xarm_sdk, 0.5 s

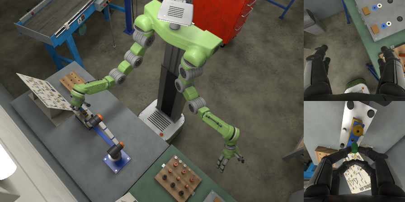R 658 -292 227, 12 -32 -94, 94 34 0, 12, tips 19 -13 146, 18 15 146, -18 7 144, -18 -4 144. L 269 719 261, 17 47 -87, 91 -42 -5, 126, tips 18 74 147, 18 -74 147, -18 -74 147, -18 74 147. Base. Camera 845 541 1505, -39 -32 -86, -68 73 4
right.set_servo_cartesian([657.5, -292.5, 227.0, 179.8, 20.2, 109.6])
right.set_gripper_position(78)
right.move_thumb(18.6, -12.9, 146.5)
right.move_index(18.4, 14.6, 146.2)
right.move_middle(-18.4, 7.1, 143.8)
right.move_ring(-18.4, -3.6, 144.2)
left.set_servo_cartesian([269.4, 719.2, 260.6, -176.6, -29.8, 63.7])
left.set_gripper_position(850)
left.move_thumb(18.4, 74.0, 146.6)
left.move_index(18.4, -74.0, 146.6)
left.move_middle(-18.4, -74.0, 146.6)
left.move_ring(-18.4, 74.0, 146.6)
base.move(0.0, 0.0, 0.0)

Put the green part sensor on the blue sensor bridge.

right.set_servo_cartesian([655.9, -295.0, 223.7, 180.5, 19.9, 109.8])
right.set_gripper_position(0)
right.move_thumb(18.6, 2.2, 139.7)
right.move_index(18.4, -8.9, 135.4)
right.move_middle(-18.4, -8.2, 135.9)
right.move_ring(-18.4, 12.4, 135.3)
left.set_servo_cartesian([269.3, 719.1, 260.7, -176.7, -29.8, 63.7])
left.move_index(18.4, -74.1, 146.5)
left.move_middle(-18.4, -74.1, 146.5)
base.move(0.0, 0.1, 0.0)
